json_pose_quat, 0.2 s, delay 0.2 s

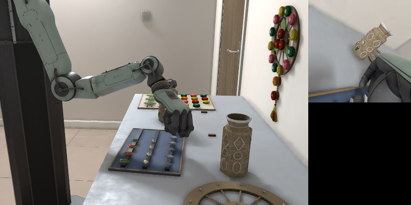R 539 349 42, 13 -11 -99, 99 11 12, 6, tips 22 38 129, 24 75 131, 8 52 90, -13 48 80. Camera 1261 -188 431, -82 50 -29, 52 85 1
{"arm": {"position": [0.539, 0.349, 0.042], "rotation": [0.085, 0.666, 0.741, 0.003], "gripper": 0.006, "thumb": [0.022, 0.038, 0.129], "index": [0.024, 0.075, 0.131], "middle": [0.008, 0.052, 0.090], "ring": [-0.013, 0.048, 0.080]}}

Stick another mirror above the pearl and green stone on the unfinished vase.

{"arm": {"position": [0.495, 0.350, 0.039], "rotation": [-0.026, 0.729, 0.682, 0.047], "gripper": 0.007, "index": [0.023, 0.075, 0.131], "ring": [-0.013, 0.048, 0.079]}}
